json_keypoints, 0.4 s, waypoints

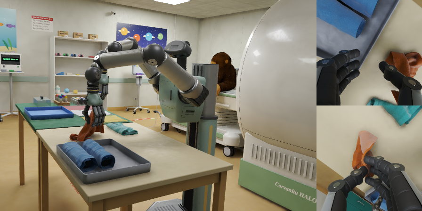R 538 -45 1023, 7 -5 -100, -85 52 -9, 2, tips 0 -11 145, 23 0 144, 0 8 148, -23 -3 144. L 600 160 934, -1 0 -100, 58 -81 0, 36, tips 0 28 145, 23 -26 146, 0 -26 146, -23 -26 146. Base. Camera 807 1523 1233, -37 -92 -15, -93 37 5
{"right": {"points": [529.0, -39.6, 1142.5, 547.1, -50.9, 1023.9, 528.4, -39.6, 1022.0], "thumb": [0.0, -11.4, 145.4], "index": [23.0, -0.1, 144.5], "middle": [0.0, 8.2, 148.2], "ring": [-23.0, -3.4, 144.0]}, "left": {"points": [600.8, 160.3, 1054.3, 616.3, 137.1, 934.3, 583.5, 182.8, 934.4], "thumb": [0.0, 27.9, 144.7], "index": [23.0, -26.2, 146.4], "middle": [0.0, -26.1, 146.4], "ring": [-23.0, -26.2, 146.2]}, "base": [0.0, 0.0, 0.000]}

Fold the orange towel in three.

{"right": {"points": [529.3, -39.1, 1142.1, 546.7, -49.9, 1023.4, 529.7, -39.6, 1021.7], "thumb": [0.0, 2.1, 139.4], "index": [23.0, -2.0, 143.9], "middle": [0.0, -3.3, 143.8], "ring": [-23.0, -3.7, 143.5]}, "left": {"points": [601.5, 160.5, 1054.8, 617.2, 136.9, 934.8, 584.3, 183.5, 934.9], "thumb": [0.0, 28.2, 144.6], "index": [23.0, -26.4, 146.3], "middle": [0.0, -26.2, 146.1], "ring": [-23.0, -26.3, 146.1]}, "base": [-0.2, -0.4, 0.000]}
